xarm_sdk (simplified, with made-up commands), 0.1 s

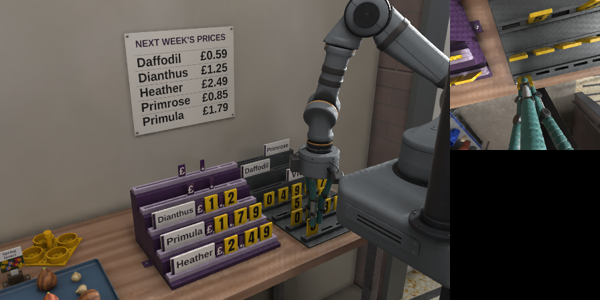R 339 39 61, 0 1 -100, 50 -86 0, 11. Base. Camera -351 717 623, 80 -48 -36, -52 -86 -2
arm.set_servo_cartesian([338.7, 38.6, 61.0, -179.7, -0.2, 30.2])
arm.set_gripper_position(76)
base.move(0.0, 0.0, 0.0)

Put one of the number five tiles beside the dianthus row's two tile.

arm.set_servo_cartesian([346.4, 45.4, 93.0, -179.7, -0.1, 30.2])
arm.set_gripper_position(0)
base.move(0.0, -0.1, 0.0)
